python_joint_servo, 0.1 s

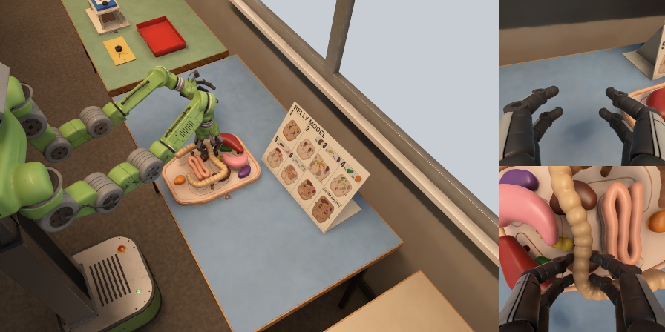R joints -20 56 13 42 58 -146 -94, 652 10 86, -1 -1 -100, -99 12 1, 19, tips 18 -17 146, 18 18 146, -18 18 146, -18 -18 146. L joints 11 12 69 28 47 -71 78, 775 229 138, 77 -26 -59, -31 -95 1, 70, tips 18 43 147, 18 -43 147, -18 -38 147, -18 36 147. Torso joints 596. Base. Camera 290 -974 1316, 30 53 -79, 87 -49 0
right.servo_j([-0.352, 0.978, 0.228, 0.738, 1.011, -2.546, -1.648])
right.gripper.move(0.019)
right.move_thumb(0.018, -0.017, 0.146)
right.move_index(0.018, 0.018, 0.146)
right.move_middle(-0.018, 0.018, 0.146)
right.move_ring(-0.018, -0.018, 0.146)
left.servo_j([0.187, 0.206, 1.202, 0.485, 0.814, -1.247, 1.364])
left.gripper.move(0.070)
left.move_thumb(0.018, 0.043, 0.147)
left.move_index(0.018, -0.043, 0.147)
left.move_middle(-0.018, -0.038, 0.147)
left.move_ring(-0.018, 0.036, 0.147)
torso.move(0.596)
base.move(0.000, 0.000, 0.000)

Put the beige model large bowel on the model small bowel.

right.servo_j([-0.346, 1.021, 0.193, 0.691, 1.007, -2.529, -1.656])
right.gripper.move(0.004)
right.move_thumb(0.018, 0.011, 0.131)
right.move_index(0.019, -0.024, 0.118)
right.move_middle(-0.017, -0.023, 0.121)
right.move_ring(-0.017, 0.022, 0.123)
left.move_middle(-0.018, -0.039, 0.147)
